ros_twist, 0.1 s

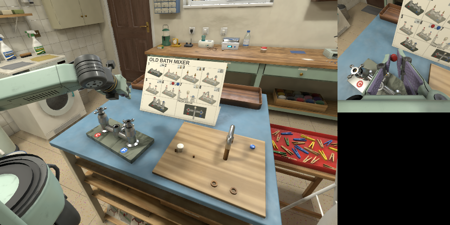R 696 159 204, 73 23 -65, 36 -93 7, 16. Base. Camera 216 -256 508, 76 35 -56, 40 -92 -4

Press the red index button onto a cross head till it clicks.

twist: {linear: {x: -0.091, y: 0.185, z: -0.017}, angular: {x: -0.56, y: 0.79, z: 0.49}}
gripper: {position: 0.000}
cmd_vel: {linear: {x: 0.000, y: 0.000}, angular: {z: 0.00}}
